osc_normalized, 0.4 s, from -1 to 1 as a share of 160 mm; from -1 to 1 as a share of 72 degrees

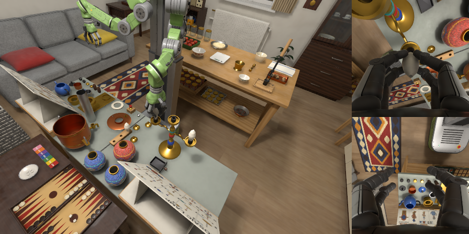R 185 -482 282, 0 0 -100, -8 100 0, 65, tips 18 -40 146, 18 40 146, -18 40 146, -18 -40 146. L 450 359 251, 1 1 -100, 88 -47 1, 8, tips 19 12 145, 18 -12 145, -18 -13 145, -18 13 145. Base. Camera 938 749 883, -61 -33 -72, -56 82 10

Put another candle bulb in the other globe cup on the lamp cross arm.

[0.000, -0.002, -0.001, 0.000, 0.000, 0.000, -0.03, 0.000, 0.000, 0.000, 0.000, 0.000, 0.000, 0.000, 0.000, 0.000, 0.000, 0.000, 0.000, 0.000, 0.000, -0.001, -0.001, 0.001, -0.153, 0.84, 0.007, 0.076, 0.032, -0.013, -0.112, 0.046, -0.013, -0.116, 0.049, -0.013, 0.139, 0.058, 0.000, 0.000, 0.000]
